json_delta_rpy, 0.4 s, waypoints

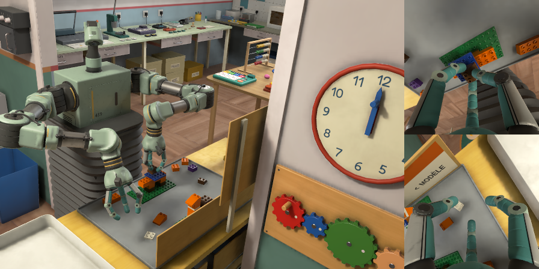R 568 -276 933, 48 -6 -88, -80 -45 -40, 59, tips 0 -37 147, 33 19 147, -33 19 147. L 400 -2 918, -1 -1 -100, 3 -100 1, 21, tips 0 9 145, 21 -8 150, -22 -9 151. Base. Camera 1359 -931 1723, -55 71 -44, 76 64 8

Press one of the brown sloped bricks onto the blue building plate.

{"right": {"position": {"x": -0.3, "y": -0.3, "z": 0.1}, "grip": 0.41, "thumb": {"thumb_x": 0.0, "thumb_y": 0.0, "thumb_z": -0.1}, "index": {"index_x": -0.3, "index_y": -0.3, "index_z": -0.1}, "middle": {"middle_x": 0.1, "middle_y": 0.4, "middle_z": 0.5}}, "left": {"position": {"x": 0.6, "y": -0.3, "z": -3.9}, "rotation": {"roll": 0.1, "pitch": 0.0, "yaw": -0.5}, "grip": 0.04, "thumb": {"thumb_x": 0.0, "thumb_y": -1.7, "thumb_z": -0.8}, "index": {"index_x": -13.9, "index_y": 2.7, "index_z": -4.4}, "middle": {"middle_x": 14.3, "middle_y": 4.0, "middle_z": -5.0}}}
